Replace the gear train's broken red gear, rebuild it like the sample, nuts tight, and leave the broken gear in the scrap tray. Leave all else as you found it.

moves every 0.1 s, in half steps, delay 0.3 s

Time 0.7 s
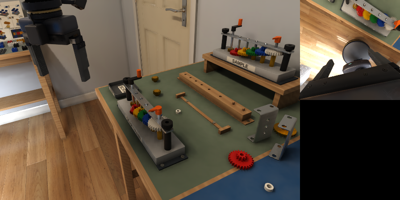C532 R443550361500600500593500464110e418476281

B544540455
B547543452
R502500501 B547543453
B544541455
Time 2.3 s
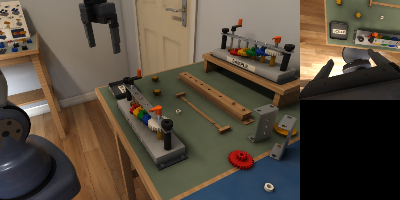C532 R457551408500600499576500435110e407476342

R546516449500526500460
R554518441500532500460
R554518441501532498460
R550518444501530498460
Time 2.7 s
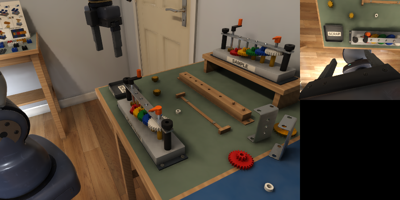C532 R463553402499600499568500426085e406476342

R543514451500526500460
R532510464500518500465
R521506479498510499500
R509502491498506499500
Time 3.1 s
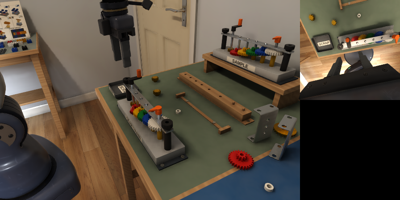C532 R474556389500600500549501413049e407476342

hold
hold
hold
hold
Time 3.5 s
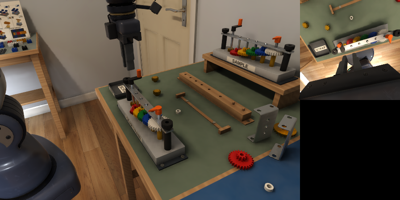C532 R477558386499600500543500410018e408476343

R501500498
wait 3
R503514499
R505530498
R510548498500498500500
R514562498
R512566497
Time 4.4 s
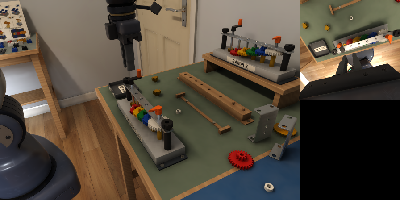C532 R478559385500600500542500409018e409476343

R510556498
R507542499
R503526499
R501512498
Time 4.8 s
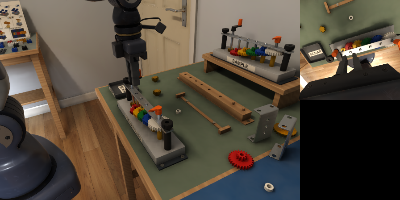C532 R480571385500600500543500410018e414476346

hold
hold
R501504498500500500489
hold
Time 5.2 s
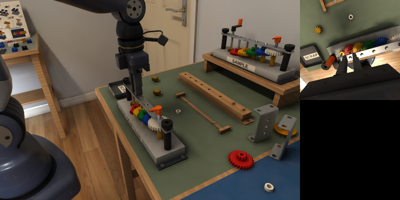C532 R481578385500600500543500410018e418477348

hold
hold
R498494499500500500497
R498478499
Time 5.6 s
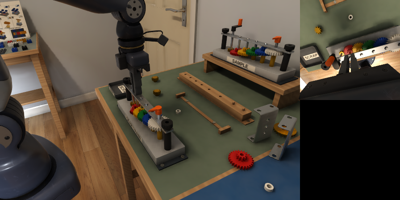C532 R481578385500600500543500410007e418477348

R500452500
R500426500
R498412499
R498412499
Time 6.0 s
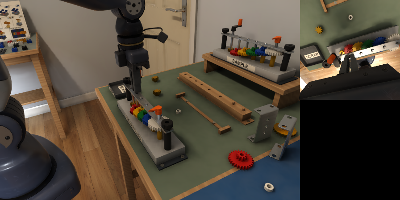C532 R481574385500600500543500410006e417476347

R504426500
R514448504
R533470515
R558494527
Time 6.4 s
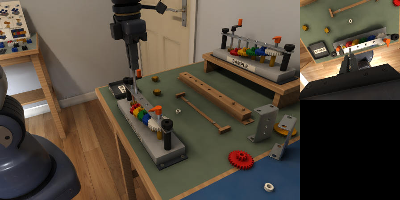C532 R481556385500600500543500410006e410476344

R577512534
R588516539
R591516542
R591516542
